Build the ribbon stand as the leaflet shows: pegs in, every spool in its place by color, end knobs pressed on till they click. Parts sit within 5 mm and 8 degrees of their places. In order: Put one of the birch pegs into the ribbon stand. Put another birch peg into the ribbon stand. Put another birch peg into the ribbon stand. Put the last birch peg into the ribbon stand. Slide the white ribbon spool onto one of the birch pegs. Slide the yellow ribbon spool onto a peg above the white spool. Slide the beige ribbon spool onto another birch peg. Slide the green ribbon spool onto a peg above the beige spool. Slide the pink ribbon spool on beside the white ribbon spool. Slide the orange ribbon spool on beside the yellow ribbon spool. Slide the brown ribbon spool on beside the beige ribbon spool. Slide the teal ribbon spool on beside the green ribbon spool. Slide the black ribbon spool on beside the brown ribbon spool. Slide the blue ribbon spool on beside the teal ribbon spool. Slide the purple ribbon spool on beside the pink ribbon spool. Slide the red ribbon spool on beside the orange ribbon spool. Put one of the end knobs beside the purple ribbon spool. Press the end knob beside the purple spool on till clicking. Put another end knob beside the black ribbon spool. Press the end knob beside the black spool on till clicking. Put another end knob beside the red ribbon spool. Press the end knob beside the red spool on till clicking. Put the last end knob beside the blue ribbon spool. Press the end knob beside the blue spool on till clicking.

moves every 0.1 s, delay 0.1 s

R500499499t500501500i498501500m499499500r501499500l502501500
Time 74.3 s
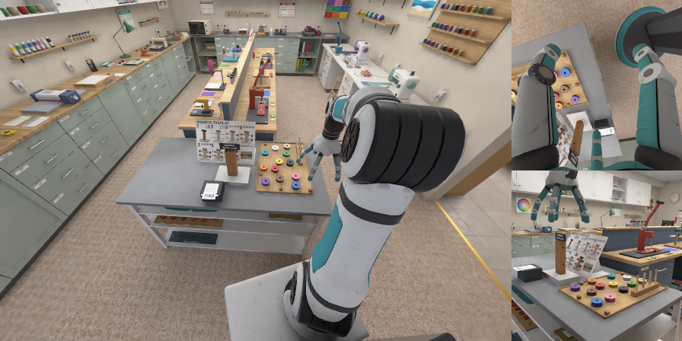C545 R567630389500600500404500472158t500410647i585472647m553573647r447573647l415472647e542533296

Rt500503500i495502501m497496501r503496501l505502501
Rt500510503i488504504m491487505r509487505l515505505
Rt500511503i487504503m491487504r509487504l515505504
Rt500510503i489504503m491487504r509487504l515505504
Rt500507501i492502501m491487502r508489502l515505502
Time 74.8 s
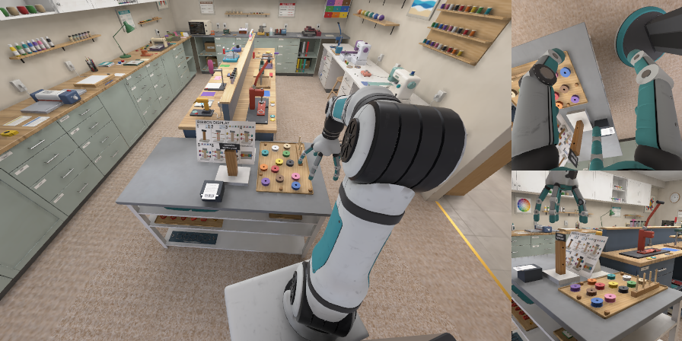C545 R567630389500600500404500472142t500419649i575476650m546563650r454563650l426476650e542533296

Rt500506500i493502500m491487501r507491501l515505501
Rt500506500m491487501r505493500l515505501
Rt500507500i495502500m491488500r504495500l515505500
Rt500507499i495502499m491488499r504495499l515505499
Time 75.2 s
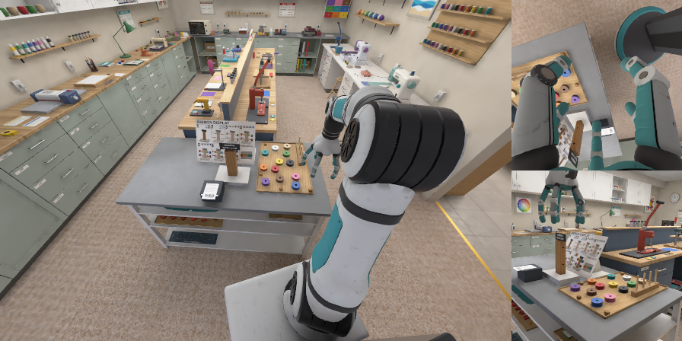C545 R567630389500600500404500472113t500428650i565479650m535548652r463551652l444482652e542533296

Rt500508499i495502499m491488498r503496499l515505498
Rt500509498i495501499m491488498r503496499l514505498
Rt500511498i495502499m492490498r503496499l512504498
Rt500509498i495502499m493491499r503496499l511503498
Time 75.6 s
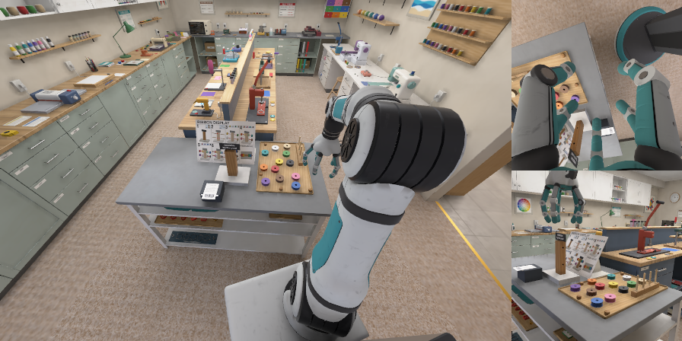C545 R567630389500600500404500472090t500438649i559481649m524533651r467546651l462488651e542533296

Ri495502499m493491499r503496499l511503498
Ri496501498m494491498r502497498l510503498
R501499498i496501498m493491497r502497498l510503497
Rm495493497r502497498l508503498
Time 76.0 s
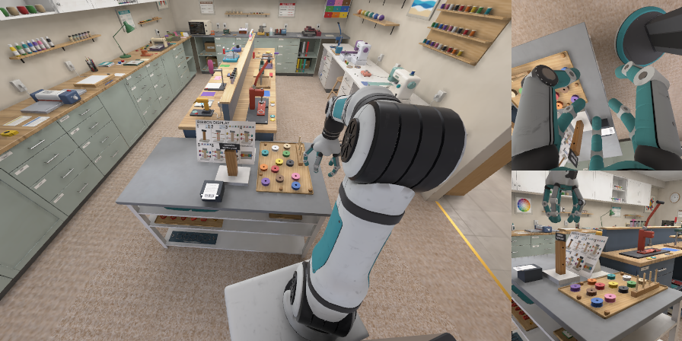C545 R567630389500600500404500472071t500447647i553483648m516522649r470541650l475492649e542533296

Rr503496498
Ri499500500
hold
hold
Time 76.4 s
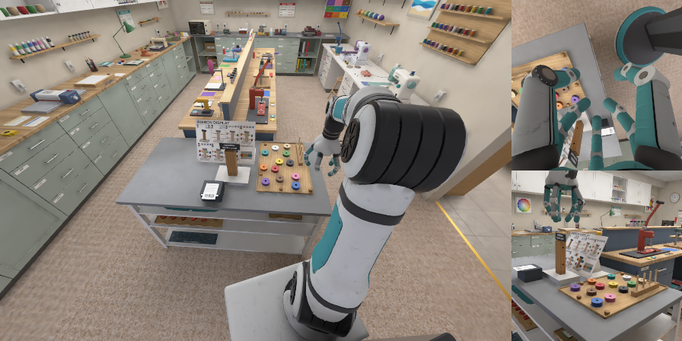C545 R567630389500600500404500472062t500447647i551483647m511516647r474536647l483494647e542533296

R501504499e500505500
R501513499e500514500
R500521499e500520500
R500524499e500521501
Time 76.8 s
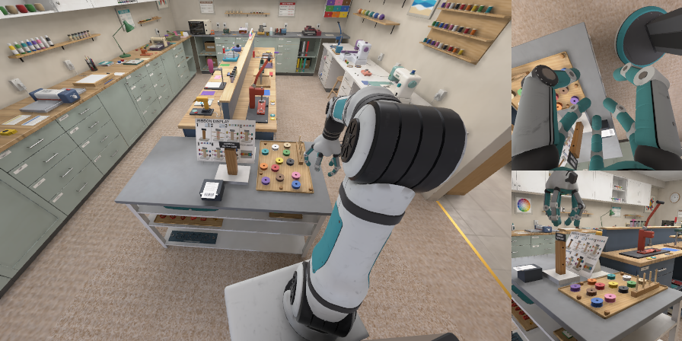C545 R567630389500600500404500472062t500447647i550483647m511516647r474536647l483495647e542532296

R500523499e500520501
R500520499e500520500
R500519499e500520499
R501515499e500520498
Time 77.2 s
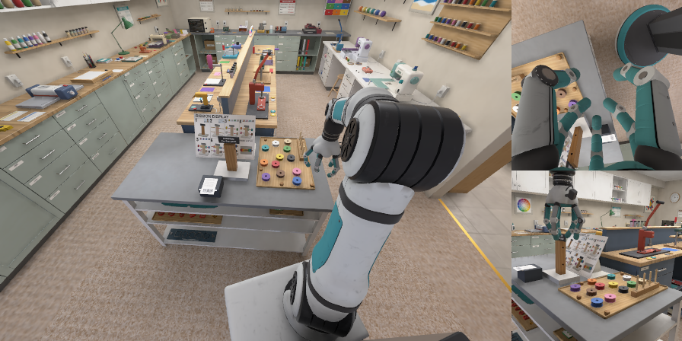C545 R567631389500600500404500472062t500447647i550483647m511516647r474536647l483495647e542532296

R501507499e499514498
hold
hold
hold
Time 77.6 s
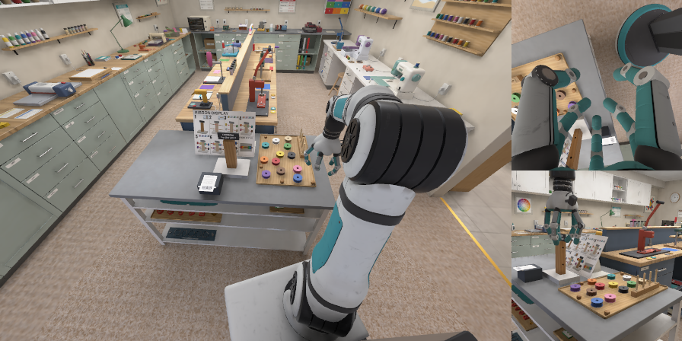C545 R567629389500600500404500472062t500447647i550483647m511516647r474536647l483495647e542533296

hold
hold
B503502498
B510507492
B520514486
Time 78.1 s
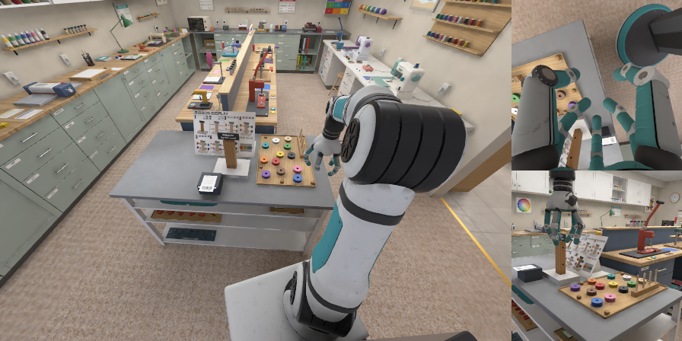C545 R567630389500600500404500472062t500447647i550483647m511516647r474536647l483495647e542533296

B528519480
B536524474
B542528470
B547531466
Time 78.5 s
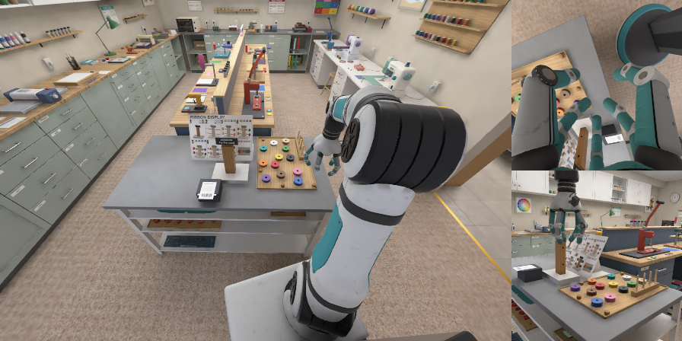C545 R567629389500600500404500472062t500447647i550483647m511516647r474536647l483495647e541533297

B551533463
B553535461
B554536461
B554535462
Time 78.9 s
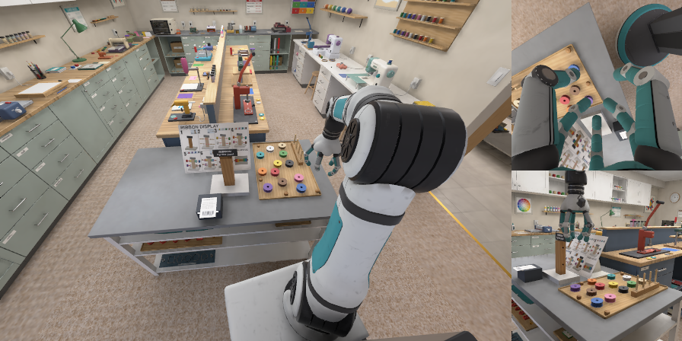C545 R567630389500600500404500472062t500447647i550483647m511516647r474536647l483495647e542533296

B552533463
B547531465
B542528469
B536524474
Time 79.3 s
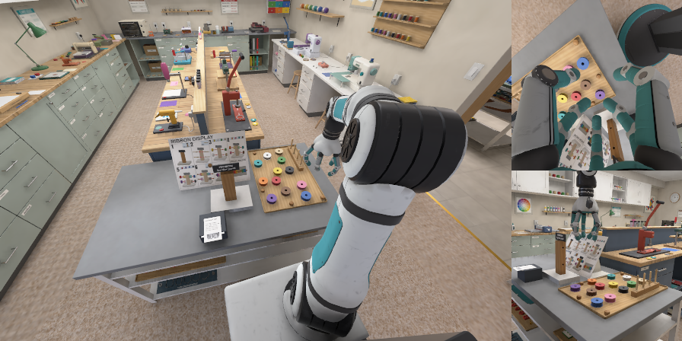C545 R567630388500600500404500472062t500447647i550483647m511516647r474536647l483495647e543533295

B528519479
B520514485
R502499498 B512508492
hold
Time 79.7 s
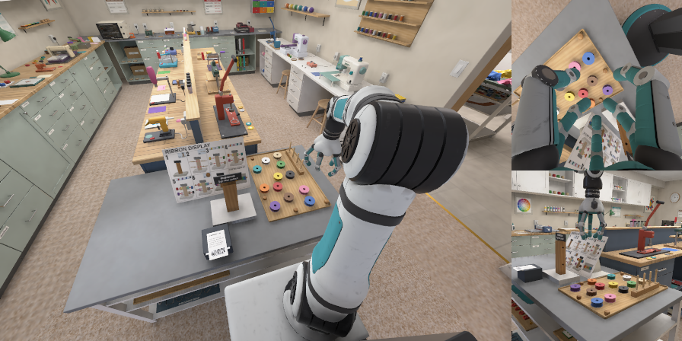C545 R568630388500600500404500472062t500447647i550483647m511516647r474536647l483495647e542533296

hold
hold
hold
hold
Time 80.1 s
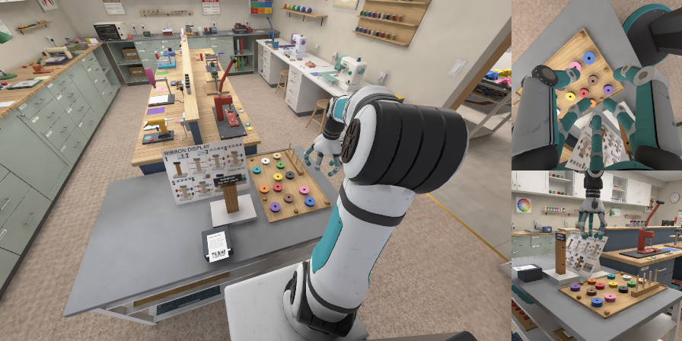C545 R567629388500600500404500472062t500447647i550483647m511516647r474536647l483495647e542533296

hold
hold
R500502508500498497500
R500506519499496494500
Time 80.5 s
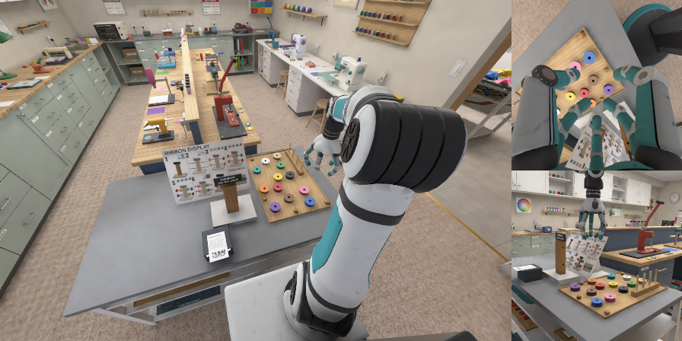C545 R567630389500600500404500472062t500447647i550483647m511516647r474536647l483495647e542533296

R499512530498494491500
R499515539497493488500
R498517544498492486500
R497519546498491485500
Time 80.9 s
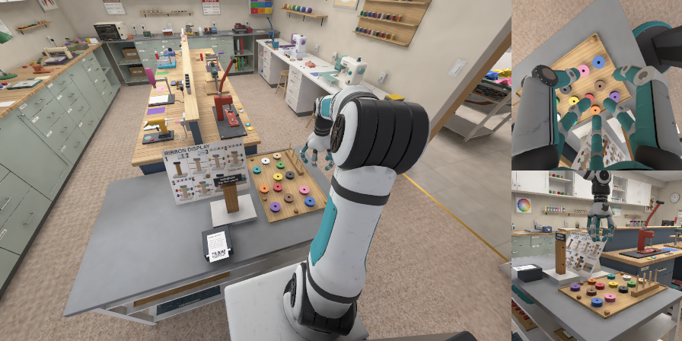C545 R567634401513599497407511464062t500447647i550483647m511515647r474536647l483495647e542538309

R496519545498491485500
R495519545499491485500
R495519543500491484500
R495520542500491484500
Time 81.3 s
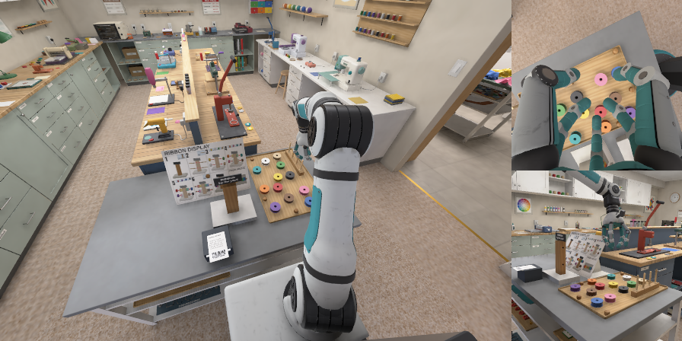C545 R566643421535594496417529452062t500447647i550483647m511515647r474536647l483495647e539549328

R495520541500491484500
R495520540500491484500
R495518536500491485500
R495516531500492487500
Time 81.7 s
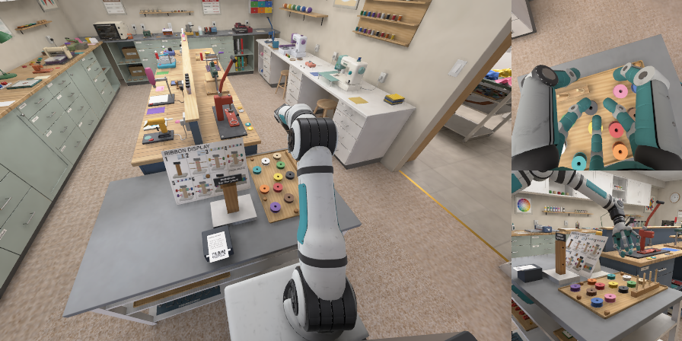C545 R565652440556583501434546441062t500447647i550483647m511515647r474536647l483495647e533565343

R496512522501494490500
R498507514501496493500
R500502507501497496500
R500501503
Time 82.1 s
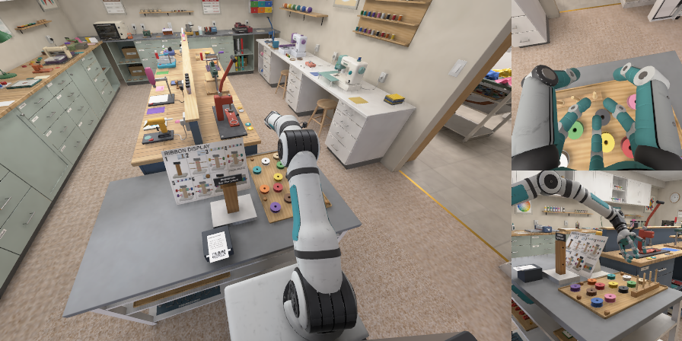C545 R563657451568573506447555436062t500447647i550483647m511515647r474536647l483495647e529578350

hold
hold
R501499499
hold
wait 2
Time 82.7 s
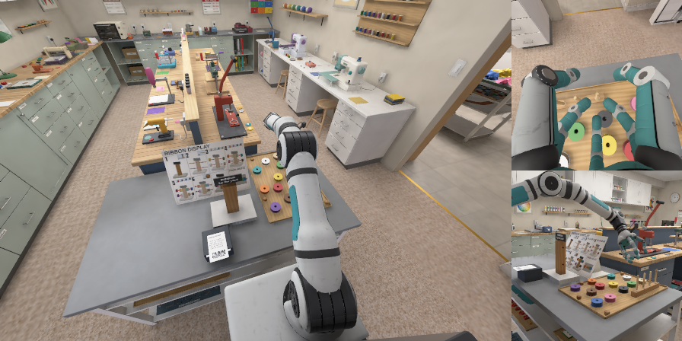C545 R563658452569572508449556435062t500447647i550483647m511515647r474536647l483495647e529579351

R501508499
R501517499
R503528499
R505535499
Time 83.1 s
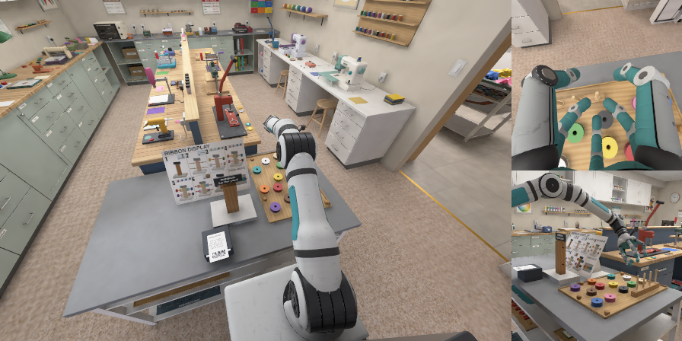C545 R563662452569572508448556435062t500447647i550483647m511515647r474536647l483495647e529580352

R508540499
R510540499
R511533499500500500500
R512525500
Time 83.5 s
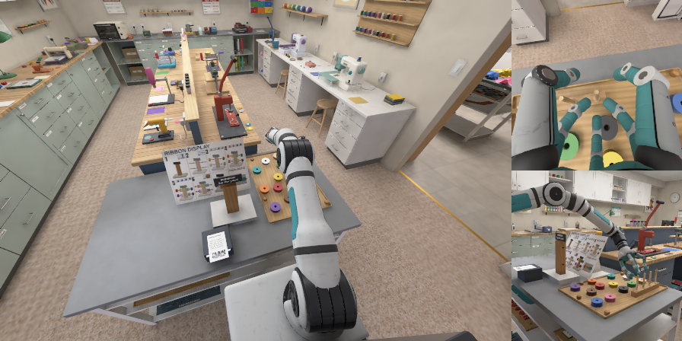C545 R567681452569572507448556435062t500447647i550483647m511515647r474536647l483495647e530589355

R511516500
R508511500
R504505500
hold
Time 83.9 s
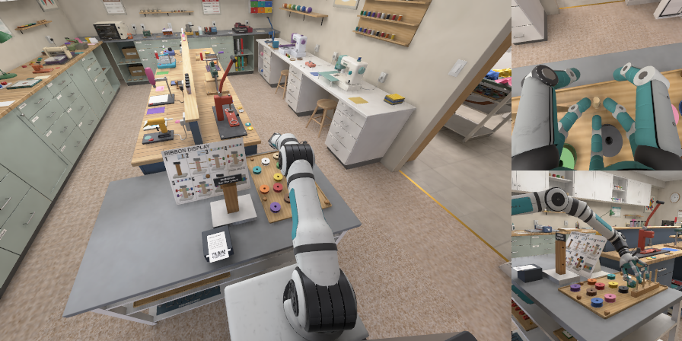C545 R571688452569572507448556435062t500447647i550483647m511515647r474536647l483495647e532594357

hold
hold
R501499499
hold
R501499499
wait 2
Rm498498500l503501500
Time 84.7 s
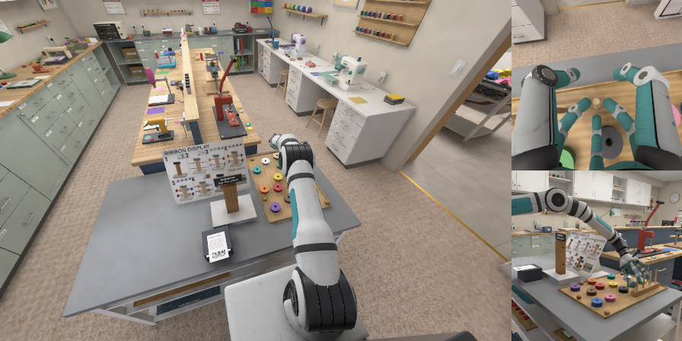C545 R571688452569572508449556435062t500447647i550483647m511515647r474536647l483495647e532595357

hold
Rm498498500
Rm498497500l503501500
Rl503501500
Rm499497500l503501500
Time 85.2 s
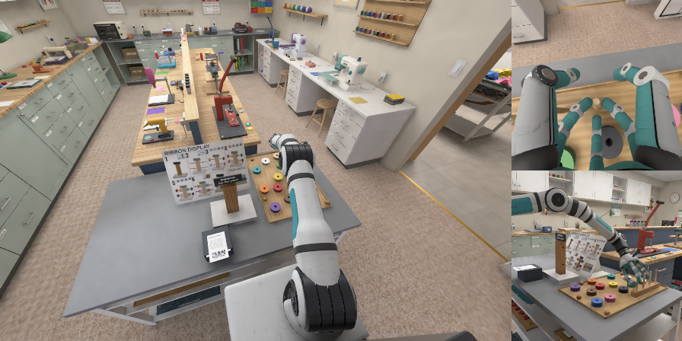C545 R571688452569572508449556435060t500447647i550483647m509513647r474536647l486496647e532595357

Rm498497500l503501500
Rl503501500
Rm498498500
Rm498498500l503501499
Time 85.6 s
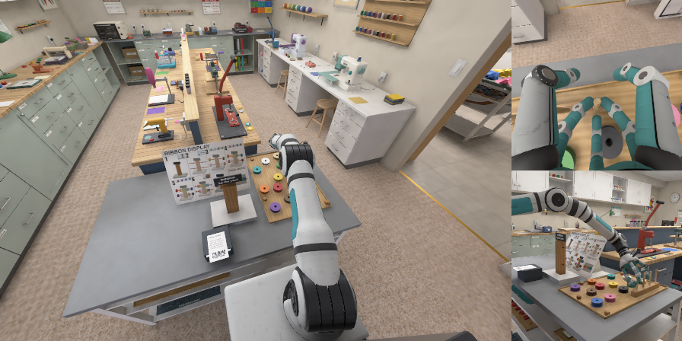C545 R571688452569572508449556435058t500447647i550483647m508510647r474536647l489496647e532595357

Rl504501498
Rm497497499l505502497
R501498499m496496498l505502497
R501492499m495496497l505502497
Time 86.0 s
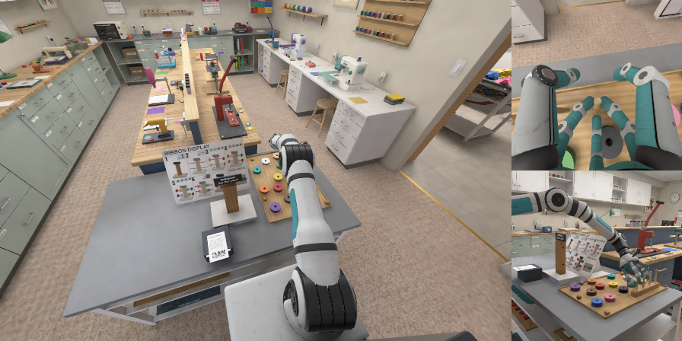C545 R571688452569572508449556435057t500447647i550483647m507510648r474536647l490496647e532595357

R500486499
R500480499
R500477499
R500479499
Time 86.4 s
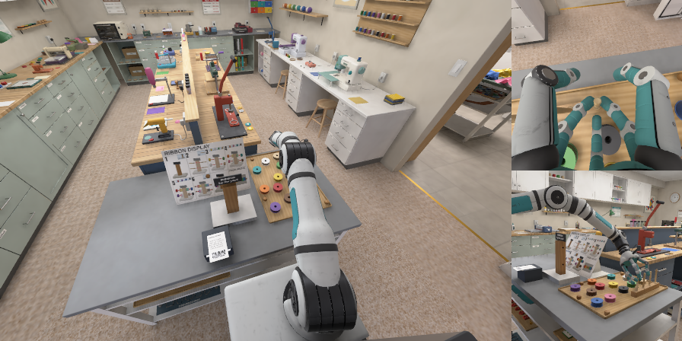C545 R571683452569572508449556435057t500447647i550483647m507509648r474536647l490496647e532591356

R501485499
R501492499
hold
R500499499
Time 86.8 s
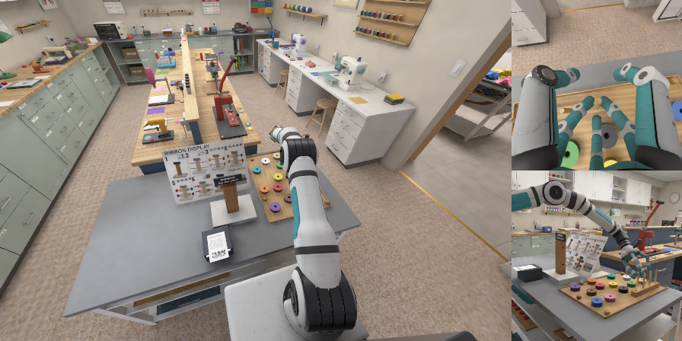C545 R571676452569572508449556435057t500447647i550483647m507509648r474536647l490496647e532588355

hold
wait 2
R497497497502498502500
R493495495505497504500
R488494492509496507500
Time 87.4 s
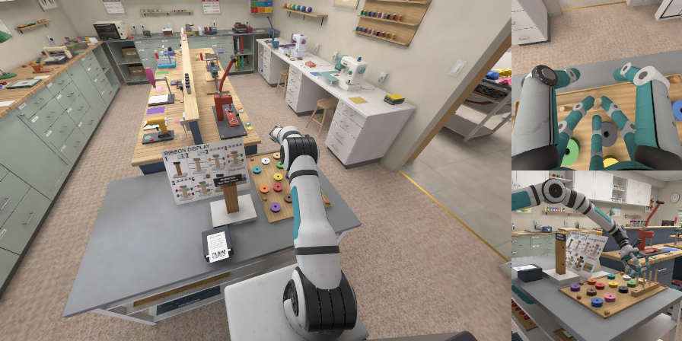C545 R570676452567573510449556435057t500447647i550483647m507509648r474536647l490496647e532586354

R484496490511494510500
R482497487512493511500
R482499484512493512500
R482501482512492513500
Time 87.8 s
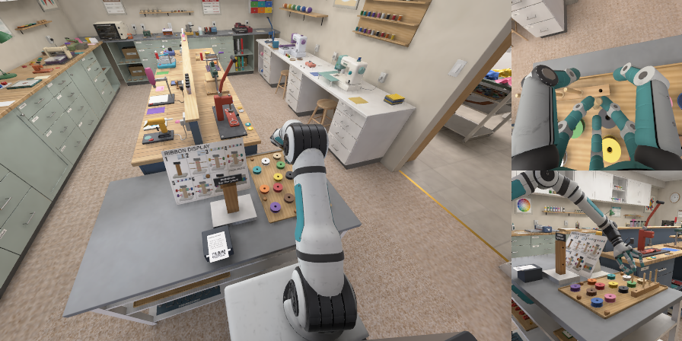C545 R562675448555578529446560441057t500447647i550483647m507509648r474536647l490496647e532571347

R482503481511492514500
R483504479510492514500
R483504478509492515500
R482504477507492516500
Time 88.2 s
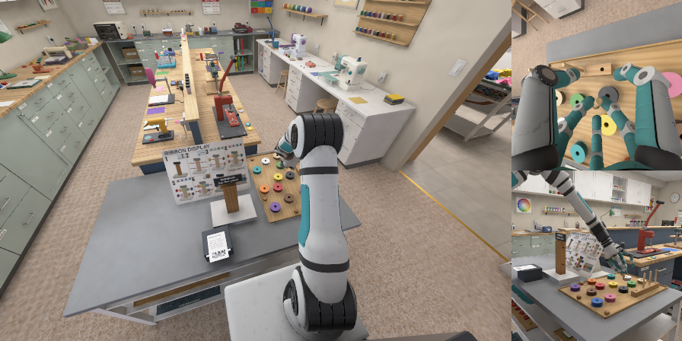C545 R555676442537581546442558443057t500447647i550483647m507509648r474536647l490496647e534558337

R483505478505492515500
R488504482503494512500
R492502487501496508500
R494502490500497506500
